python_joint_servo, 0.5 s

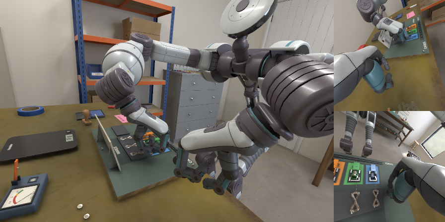R joints 132 14 -111 79 -41 73 82, 683 111 45, 1 1 -100, -86 52 0, 0, tips 24 47 133, 27 67 136, 8 54 82. L joints 136 73 -106 107 112 -52 -36, 694 340 106, 0 0 -100, -50 87 0, 3, tips 24 -42 133, 27 -76 136, 9 -54 93. Torso joints 289. Base. Camera 918 526 357, -53 -79 -31, -84 53 9
right.servo_j([2.312, 0.237, -1.944, 1.387, -0.711, 1.271, 1.429])
right.gripper.move(0.000)
right.move_thumb(0.024, 0.047, 0.133)
right.move_index(0.027, 0.067, 0.136)
right.move_middle(0.008, 0.054, 0.082)
left.servo_j([2.374, 1.279, -1.845, 1.862, 1.954, -0.900, -0.622])
left.gripper.move(0.003)
left.move_thumb(0.024, -0.042, 0.133)
left.move_index(0.027, -0.076, 0.136)
left.move_middle(0.009, -0.054, 0.093)
torso.move(0.289)
base.move(0.000, 0.000, 0.000)

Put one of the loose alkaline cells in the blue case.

right.servo_j([2.331, 0.266, -1.967, 1.507, -0.782, 1.455, 1.148])
right.move_thumb(0.025, 0.053, 0.130)
right.move_index(0.029, 0.061, 0.132)
right.move_middle(0.008, 0.055, 0.079)
left.servo_j([2.373, 1.278, -1.845, 1.861, 1.954, -0.900, -0.622])
left.move_index(0.026, -0.076, 0.136)
